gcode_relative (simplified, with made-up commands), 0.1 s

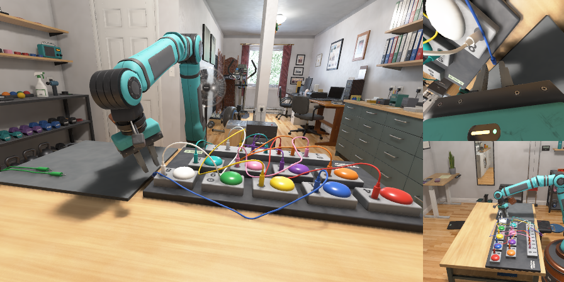R 686 157 53, -36 5 -93, 81 -47 -34, 24. Base. Camera 1115 511 289, -89 -35 -29, -38 92 3

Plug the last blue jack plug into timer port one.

G91 G1 X-1.9 Y0.3 Z-4.5 A0.0 B0.2 C0.3 S24.2
